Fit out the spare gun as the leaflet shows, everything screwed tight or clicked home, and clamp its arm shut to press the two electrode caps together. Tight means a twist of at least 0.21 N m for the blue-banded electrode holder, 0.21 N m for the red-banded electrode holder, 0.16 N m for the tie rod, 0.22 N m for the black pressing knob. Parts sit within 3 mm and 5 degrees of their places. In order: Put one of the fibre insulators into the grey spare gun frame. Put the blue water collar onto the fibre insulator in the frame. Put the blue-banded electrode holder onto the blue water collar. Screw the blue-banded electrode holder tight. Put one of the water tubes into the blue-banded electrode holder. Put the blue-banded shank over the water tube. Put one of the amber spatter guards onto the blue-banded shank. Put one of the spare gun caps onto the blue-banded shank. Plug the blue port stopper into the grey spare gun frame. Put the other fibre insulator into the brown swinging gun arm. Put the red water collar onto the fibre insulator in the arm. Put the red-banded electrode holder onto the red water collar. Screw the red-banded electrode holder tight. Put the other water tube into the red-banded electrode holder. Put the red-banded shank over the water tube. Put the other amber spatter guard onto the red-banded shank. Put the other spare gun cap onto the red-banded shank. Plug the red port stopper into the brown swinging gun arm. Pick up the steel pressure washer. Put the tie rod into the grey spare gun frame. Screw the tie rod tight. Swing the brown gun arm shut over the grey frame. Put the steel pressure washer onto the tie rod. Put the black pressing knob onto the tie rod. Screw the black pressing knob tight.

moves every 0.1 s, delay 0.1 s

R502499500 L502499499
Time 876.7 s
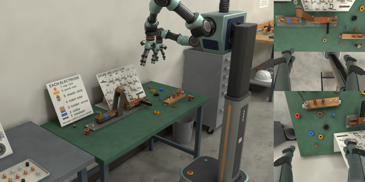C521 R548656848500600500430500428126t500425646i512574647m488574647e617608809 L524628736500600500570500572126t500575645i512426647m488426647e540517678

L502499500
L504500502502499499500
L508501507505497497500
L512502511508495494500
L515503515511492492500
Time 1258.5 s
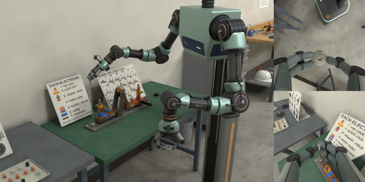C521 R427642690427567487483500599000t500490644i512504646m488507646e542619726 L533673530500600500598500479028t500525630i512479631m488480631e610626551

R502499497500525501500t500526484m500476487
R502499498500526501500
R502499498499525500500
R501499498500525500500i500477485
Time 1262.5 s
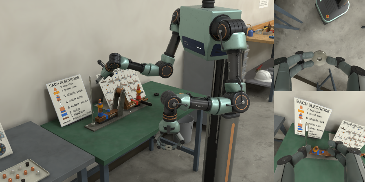C521 R446646690456567560549461578044t500469646i512530647m488529646e546627681 L534673530500600500598500479028t500525630i512479631m488480631e610626551

R528518513513484483500
R526517513512485484500
R525517513512486484500
R524516513512487485500
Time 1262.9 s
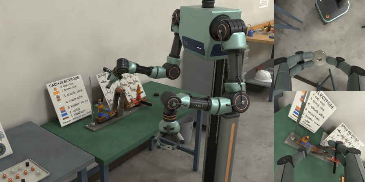C521 R457654695458566563517438577044t500469646i512530647m488529646e557630685 L534673530500600500598500479028t500525630i512479631m488480631e610626551

R522515513511488486500
R521515513510489487500
R520515513509489488500
R519514512508490488500
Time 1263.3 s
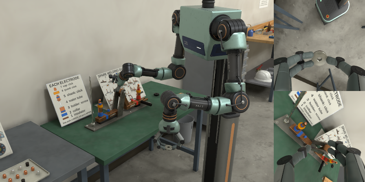C521 R466661701460564566491426567044t500469646i512530647m488529646e566631688 L534673530500600500598500479028t500525630i512479631m488480631e610626551

R518513512508490488500
R516512511507491488500
R516512511507491488500
R516512511507491489500
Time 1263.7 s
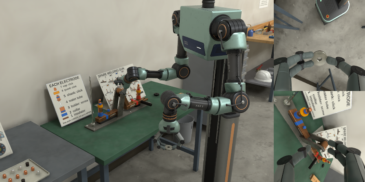C521 R473666705462564567468423555044t500469646i512530647m488529646e572631692 L534673530500600500598500479028t500525630i512479631m488480631e610626551

R516512512508491489500
R516512512508491489500
R516513513508491489500
R518515514508490488500
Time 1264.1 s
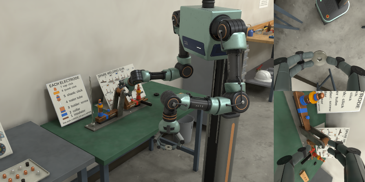C521 R480672710463562569449424541044t500469646i512530647m488529646e577631696 L534673530500600500598500479028t500525630i512479631m488480631e610626551

R519516516508489487500
R519516517508488486500
R520517518509488484500
R520518518510488484500
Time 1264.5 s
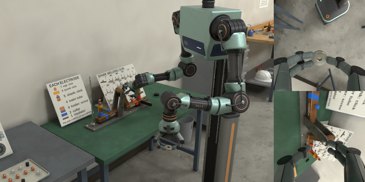C521 R488679717464560571429433521044t500469646i512530647m488529646e583629702 L534673530500600500598500479028t500525630i512479631m488480631e610626551

R520519519511487483500
R521520521511486482500
R522520522511485482500
R522521524511484481500
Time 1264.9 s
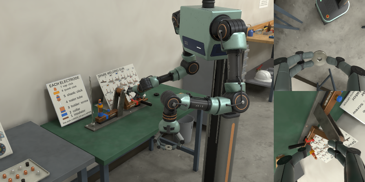C521 R496687725465558573413452497044t500469646i512530647m488529646e588627708 L534673530500600500598500479028t500525630i512479631m488480631e609626551

R523523525512484480500
R523523526512484479500
R522523526511484479500
R522523528511484478500
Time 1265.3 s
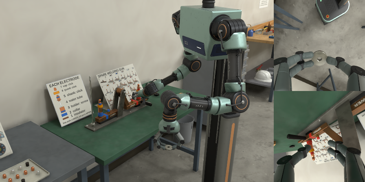C521 R505697735464556575407482469044t500469646i512530647m488529646e592625714 L534673530500600500598500479028t500525630i512479631m488480631e609626551

R522524529511484478500
R520523528510484479500
R521523529509484478500
R520523530510484478500
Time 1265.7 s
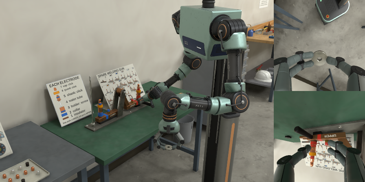C521 R514707747464556575417518447044t500469646i512530647m488529646e593622720 L534673530500600500598500479028t500525630i512479631m488480631e609626551

R520524530511485478500
R517522528511487481500
R511519525508490486500
R505515519505494491500
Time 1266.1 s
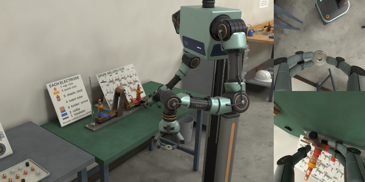C521 R522717759465554576439549437044t500469646i512530647m488529646e589623722 L534673530500600500598500479028t500525630i512479631m488480631e609626551

R502508511
R501502504
hold
hold
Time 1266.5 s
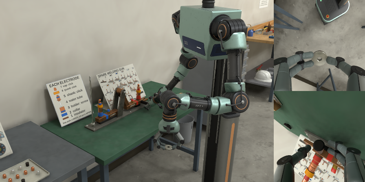C521 R522720763465554577445554437044t500469646i512530647m488529646e587623722 L534673530500600500598500479028t500525630i512479631m488480631e609626551

hold
hold
R500501500
hold
hold
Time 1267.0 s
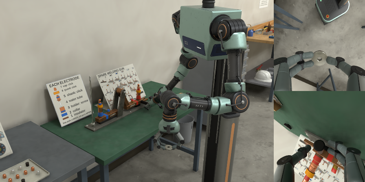C521 R522721763465554577444554437044t500469646i512530647m488529646e587623722 L534673530500600500598500479028t500525630i512479631m488480631e609626551

hold
Rt500505500i500495500m500495500
hold
Rt500505500i500495500
Rt500505500i500495500m500495500
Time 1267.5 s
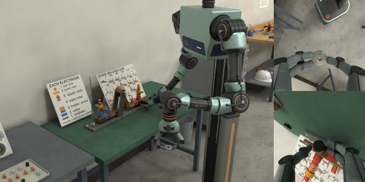C521 R522721763465554577444554437035t500474646i512526646m488525646e587623722 L534673530500600500598500479028t500525630i512479631m488480631e609626551

Rt500505500i500495500m500495500
Rt500505500i500495500m500495500
Rt500505500i500495500m500495500
Rt500505500i500495500m500495500
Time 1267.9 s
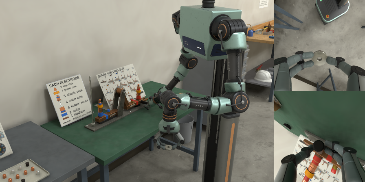C521 R522721763465554577444554437024t500479646i512521646m488520646e587623722 L534673530500600500598500479028t500525630i512479631m488480631e609626551

Rt500501500i500495500m500495500
Ri500495500m500495500
Ri500495500m500499500
Ri500495500m500501500
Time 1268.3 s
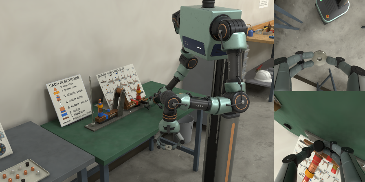C521 R522721763465554577444554437019t500479646i512514647m488517647e587623722 L534673530500600500598500479028t500525630i512479631m488480631e609626551

Ri500495500
Ri500498500
Rt500513495i500492496m500490496
Rt500520491i500487493m500484494
R500498501501500500500t500516494i500489495m500488496
R502494502503500498500t500517493i500488495m500486495
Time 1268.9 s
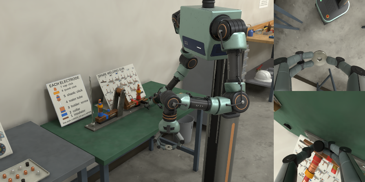C521 R522721764465554577444554437015t500482645i512512646m488516646e587623722 L534673530500600500598500479028t500525630i512479631m488480631e609626551

R504488504504500496500t500520491i500485493m500484494
R506480507507500495500t500521490i500480491m500480492
R509472510510500493500t500522489i500475488m500475490
R510464511513500490500t500524487i500472486m500472488
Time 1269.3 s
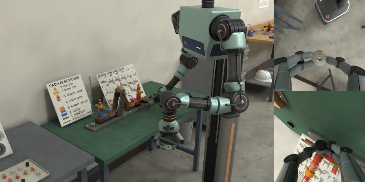C521 R524717765469551580448562440015t500485644i512515647m488518647e590622724 L533673531500600500598500479028t500525630i512479631m488480631e609626551

R511454511515500488500t500525486i500471485m500471487
R509450509517500488500m500471486
R507452506517500488500t500526485i500473487m500472488
R504453503517500488500
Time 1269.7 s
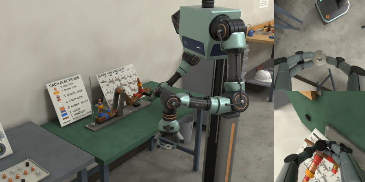C521 R528700771477539589462580455014t500486644i512516647m488519647e594618729 L533673531500600499598500479028t500525630i512479631m488480631e609626551

R502452501516500488500
R500451499516500488500
R498451496517500488500
R496452494518500488500
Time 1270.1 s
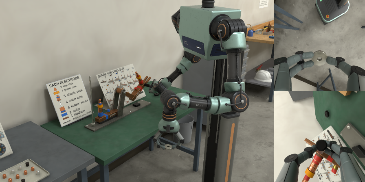C521 R530683772482523596479594473014t500487644i512516648m488519647e597615732 L533673531500600499598500479028t500525630i512479631m488480631e609626551

R494453492517500489500
R492453489517500489500
R490453487517500488500
R487455484517500488500
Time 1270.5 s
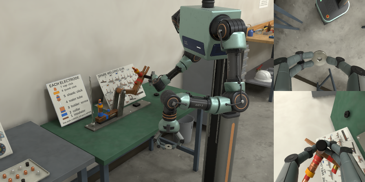C521 R528665770485505599498600495014t500487644i512517648m488520647e597615733 L534673531500600499598500479028t500525630i512479631m488480631e609626551

R486456482517500488500
R484459480517499489500t500524486i500471486m500470487
R482460478517499489500
R480462476517499488500
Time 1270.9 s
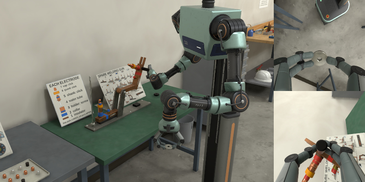C521 R522649764484486598517597516014t500487644i512517648m488520647e595617730 L534673531500600499598500479028t500525630i512479631m488480631e609626551

R478464474518499488500
R476466471518499488500
R475469470517499488500
R474471469517499488500
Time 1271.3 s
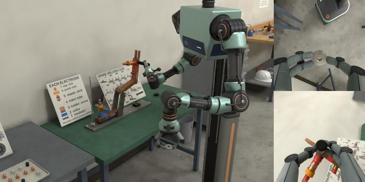C521 R514636754480468593535586537014t500487644i512516648m488520647e593621724 L534672531500600499598500479028t500525630i512479631m488480631e609626551

R473474467517499488500
R472478466517499488500
R471481465517498487500
R471484465516498487500
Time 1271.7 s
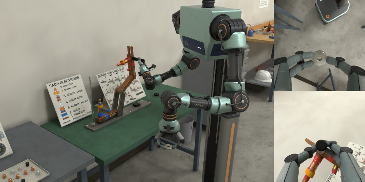C521 R503627742472453584549568554014t500487644i512516648m488520647e588625717 L534673531500600499598500479028t500525630i512479631m488480631e609626551

R471488465516498487500
R470491464517498487500
R469494463517499487500
R470498463516499487500
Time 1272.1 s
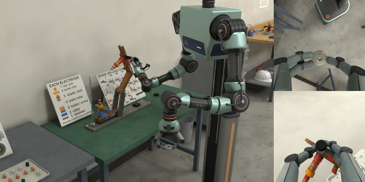C521 R492623729462442572560544567014t500487644i512516648m488520647e583628709 L534673531500600499598500479028t500525630i512479631m488480631e609626551

R470501463516498486500
R471505465516498486500
R472508465516498486500
R473511466516498487500
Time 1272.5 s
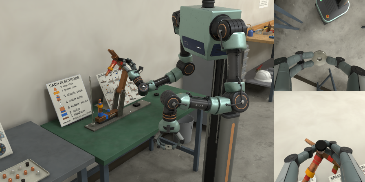C521 R479624715450437559566516573014t500486644i512516647m488519647e578630703 L534673530500600500598500479028t500525630i512479631m488480631e609626551

R474514467516499487500
R475518468516499486500
R476520469515499486500
R478523471515498486500
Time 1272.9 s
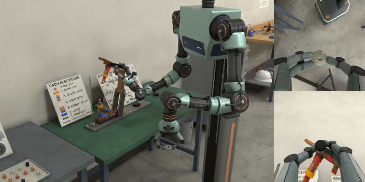C521 R468631702438436545566487574014t500485644i512515647m488518647e571631697 L533673530500600500598500479028t500525630i512479631m488480631e609626551

R480524473515498486500
R482524477514499487500
R486522480512499489500i500475487m500473488
R489519484510499491500
